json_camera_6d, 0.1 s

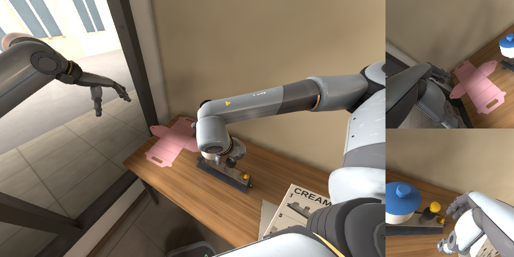R 131 113 492, 0 72 70, 88 -33 33, 56, tips 17 10 123, 27 83 124, 6 83 125, -13 40 67. L -300 -89 486, 0 72 69, -52 59 -62, 96, tips 17 13 122, 29 -106 123, 6 -107 125, -18 -107 121. Base. Camera 1504, 0 -73 -69
{"right": {"position": [0.131, 0.113, 0.492], "rotation": [-0.466, -0.618, 0.633, 0.885, -0.326, 0.332], "gripper": 0.056, "thumb": [0.017, 0.010, 0.123], "index": [0.027, 0.083, 0.124], "middle": [0.006, 0.083, 0.125], "ring": [-0.013, 0.040, 0.067]}, "left": {"position": [-0.300, -0.089, 0.486], "rotation": [0.857, 0.354, -0.375, -0.516, 0.593, -0.618], "gripper": 0.096, "thumb": [0.017, 0.013, 0.122], "index": [0.029, -0.106, 0.123], "middle": [0.006, -0.107, 0.125], "ring": [-0.018, -0.107, 0.121]}, "base": [0.000, 0.000, 0.000]}

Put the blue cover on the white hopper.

{"done": true}
